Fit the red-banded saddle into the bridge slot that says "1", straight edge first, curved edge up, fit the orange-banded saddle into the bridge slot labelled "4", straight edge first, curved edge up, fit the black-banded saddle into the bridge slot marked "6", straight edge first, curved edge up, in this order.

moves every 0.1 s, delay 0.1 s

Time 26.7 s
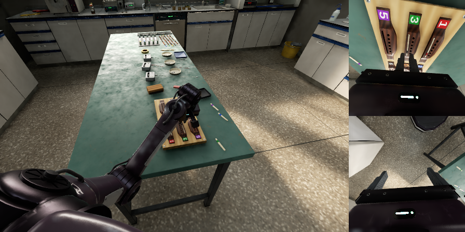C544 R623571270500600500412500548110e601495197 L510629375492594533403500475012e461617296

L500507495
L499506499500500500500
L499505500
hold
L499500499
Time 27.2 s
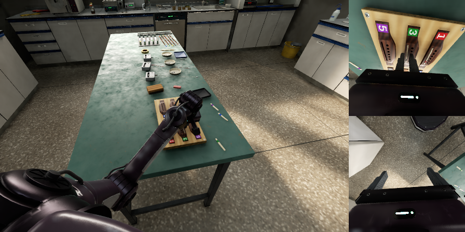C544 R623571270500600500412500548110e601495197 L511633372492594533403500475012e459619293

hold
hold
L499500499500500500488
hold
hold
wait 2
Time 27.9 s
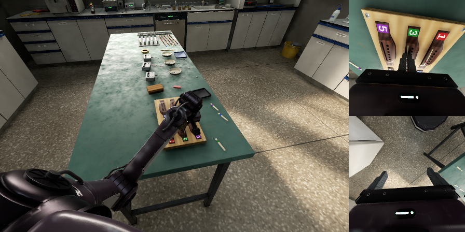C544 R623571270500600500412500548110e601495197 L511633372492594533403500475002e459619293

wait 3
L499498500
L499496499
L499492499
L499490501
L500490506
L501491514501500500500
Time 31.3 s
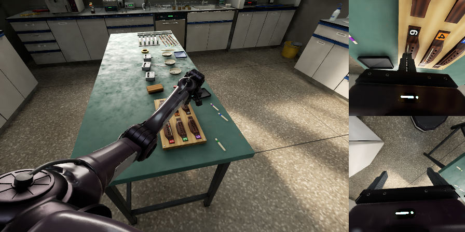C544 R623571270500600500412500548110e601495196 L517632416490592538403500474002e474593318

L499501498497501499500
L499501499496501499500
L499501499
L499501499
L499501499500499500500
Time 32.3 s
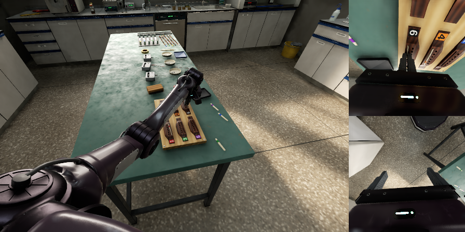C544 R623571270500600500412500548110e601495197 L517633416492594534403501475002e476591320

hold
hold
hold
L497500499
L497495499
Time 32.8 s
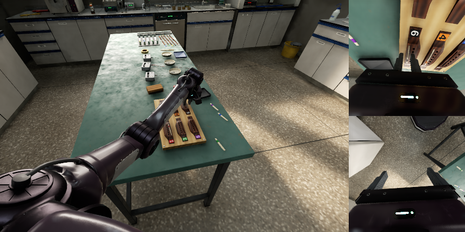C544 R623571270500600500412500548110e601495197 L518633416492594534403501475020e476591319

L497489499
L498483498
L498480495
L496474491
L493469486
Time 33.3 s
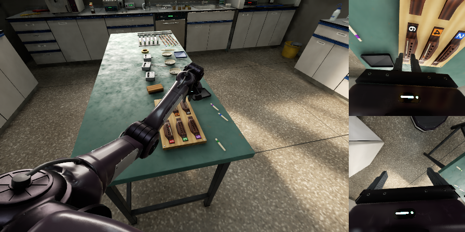C544 R623571270500600500412500548110e601495196 L517625415492594534403501475020e475591319

L492467483
L492469483
L494475486
L495482491
L497490495
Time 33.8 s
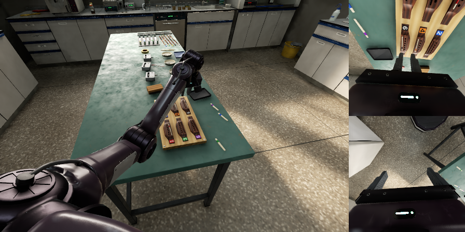C544 R623571270500600500412500548110e601495197 L514610407492594534403501475020e474594318

hold
L499499499
hold
hold
hold
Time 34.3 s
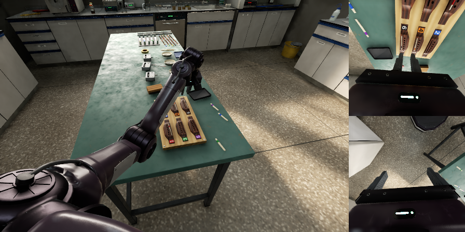C544 R623571270500600500412500548110e601495196 L514608406492594534403501475020e473594318

hold
hold
hold
hold
hold
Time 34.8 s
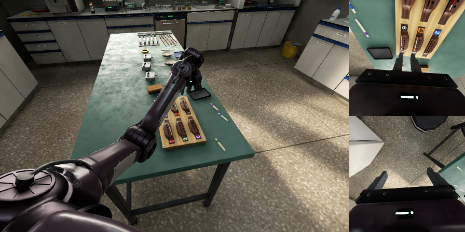C544 R623571270500600500412500548110e601495196 L514608406492594534403501475020e473594318

done
